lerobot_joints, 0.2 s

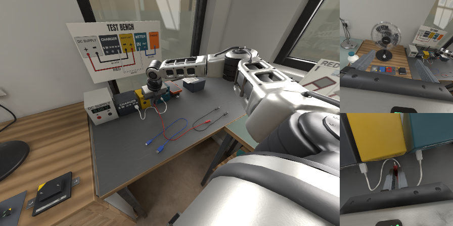R joints 94 51 -103 87 80 -68 47, 556 -298 54, 29 -4 -95, -13 -99 0, 10. L joints 121 121 -42 129 -53 82 10, 209 368 437, 92 -26 -29, -27 -96 2, 110. Torso joints 421. Base. Head -39 41. Camera 106 -53 422, 59 -47 -66, -63 -78 0
{"right_j1.pos": 93.6, "right_j2.pos": 50.7, "right_j3.pos": -103.0, "right_j4.pos": 87.4, "right_j5.pos": 79.8, "right_j6.pos": -67.8, "right_j7.pos": 47.2, "right_grip.pos": 9, "left_j1.pos": 120.8, "left_j2.pos": 121.5, "left_j3.pos": -41.6, "left_j4.pos": 129.3, "left_j5.pos": -52.7, "left_j6.pos": 81.7, "left_j7.pos": 10.4, "left_grip.pos": 100, "t1.pos": 421.4, "forward.pos": 0.0, "left.pos": 0.0, "turn_left.pos": 0.0, "pan.pos": -38.7, "tilt.pos": 41.2}

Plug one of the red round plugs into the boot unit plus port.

{"right_j1.pos": 93.2, "right_j2.pos": 50.5, "right_j3.pos": -102.9, "right_j4.pos": 86.5, "right_j5.pos": 79.8, "right_j6.pos": -67.3, "right_j7.pos": 46.8, "right_grip.pos": 0, "left_j1.pos": 120.8, "left_j2.pos": 121.5, "left_j3.pos": -41.6, "left_j4.pos": 129.3, "left_j5.pos": -52.7, "left_j6.pos": 81.7, "left_j7.pos": 10.4, "left_grip.pos": 100, "t1.pos": 421.4, "forward.pos": 0.2, "left.pos": 0.0, "turn_left.pos": 0.0, "pan.pos": -38.5, "tilt.pos": 41.1}
